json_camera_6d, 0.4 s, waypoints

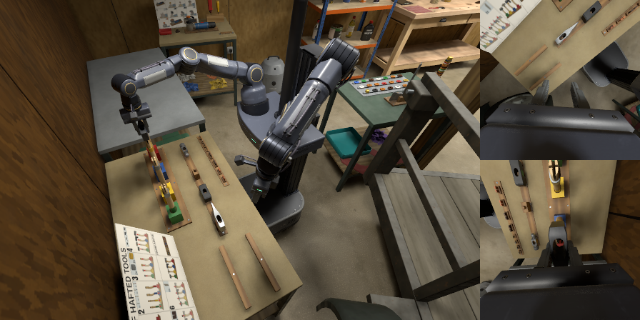R -427 -128 1026, 0 66 75, -89 34 -30, 27. L 58 113 790, -16 62 77, 32 -71 63, 43. Base. Camera 1746, -1 -67 -74
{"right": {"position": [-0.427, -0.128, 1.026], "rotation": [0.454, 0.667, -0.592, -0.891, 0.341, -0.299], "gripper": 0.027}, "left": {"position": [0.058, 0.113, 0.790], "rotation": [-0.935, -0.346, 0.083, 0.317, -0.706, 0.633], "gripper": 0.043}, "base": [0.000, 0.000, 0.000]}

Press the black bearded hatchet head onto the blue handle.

{"right": {"position": [-0.426, -0.122, 1.034], "rotation": [0.452, 0.670, -0.588, -0.892, 0.339, -0.300], "gripper": 0.001}, "left": {"position": [0.058, 0.113, 0.790], "rotation": [-0.935, -0.346, 0.083, 0.317, -0.706, 0.633], "gripper": 0.043}, "base": [0.000, 0.000, 0.000]}
